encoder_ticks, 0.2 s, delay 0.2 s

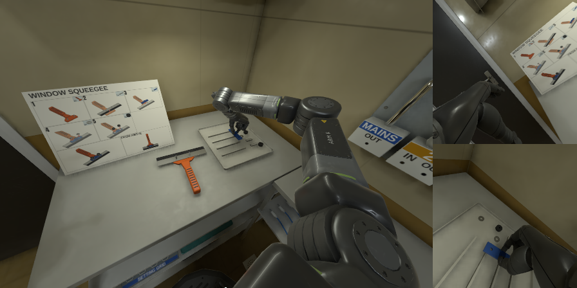R joints 107 62 -108 84 64 -100 120, 500 -523 865, 0 0 -100, -17 -98 0, 1, tips 15 37 124, 16 61 125, 7 44 64, -10 41 57, -22 41 52. L joints 44 65 -30 130 29 -62 52, 529 271 961, 53 -4 -85, -85 7 -53, 96, tips 15 12 123, 21 -106 124, 4 -106 125, -13 -107 122, -28 -104 102. Torso joints 209. Base. Head -39 36. Camera 124 -55 1301, 55 -50 -67, -62 -78 8
3269,2754,814,3004,2774,905,3417,1,15,37,124,16,61,125,7,44,64,-10,41,57,-22,41,52,2543,2789,1709,3529,2375,1348,2641,96,15,12,123,21,-106,124,4,-106,125,-13,-107,122,-28,-104,102,209,0,0,2048,1607,2462

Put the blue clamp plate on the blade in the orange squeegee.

3291,2730,802,3094,2774,910,3415,0,16,48,120,18,49,121,7,45,63,-10,43,56,-21,41,51,2546,2790,1710,3530,2378,1346,2640,96,15,12,123,21,-106,124,4,-106,125,-13,-107,122,-28,-104,102,208,0,0,2048,1607,2462
